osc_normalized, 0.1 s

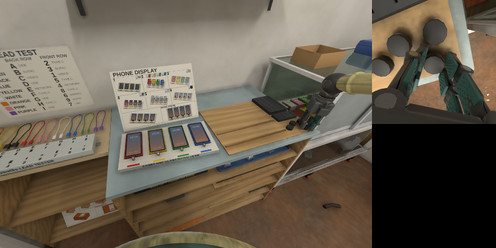R 732 -629 881, 0 0 -100, -29 -96 0, 30. Base. Camera 135 -1 1390, 76 1 -65, 1 -100 0

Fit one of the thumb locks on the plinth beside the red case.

[-0.003, 0.010, 0.033, 0.001, 0.000, 0.007, 0.54, 0.000, 0.000, 0.000]
